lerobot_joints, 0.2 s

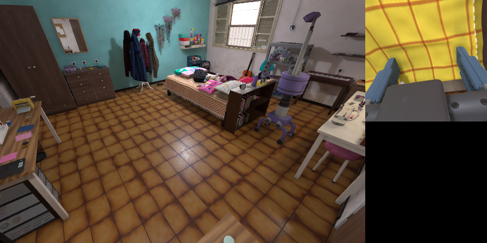R joints 3 23 12 24 -31 6 -1, 511 -120 798, 1 0 -100, 8 -100 0, 90. Torso joints 182. Base. Camera -913 2603 1705, 70 -47 -54, -56 -83 -1
{"j1.pos": 3.4, "j2.pos": 22.6, "j3.pos": 12.1, "j4.pos": 23.6, "j5.pos": -30.6, "j6.pos": 5.9, "j7.pos": -1.2, "grip.pos": 95, "t1.pos": 181.7, "forward.pos": 0.0, "left.pos": 0.0, "turn_left.pos": 0.0}

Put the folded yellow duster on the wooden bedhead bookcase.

{"j1.pos": 3.3, "j2.pos": 22.7, "j3.pos": 12.2, "j4.pos": 23.6, "j5.pos": -30.6, "j6.pos": 5.9, "j7.pos": -1.3, "grip.pos": 95, "t1.pos": 181.6, "forward.pos": 0.0, "left.pos": 0.1, "turn_left.pos": 0.0}
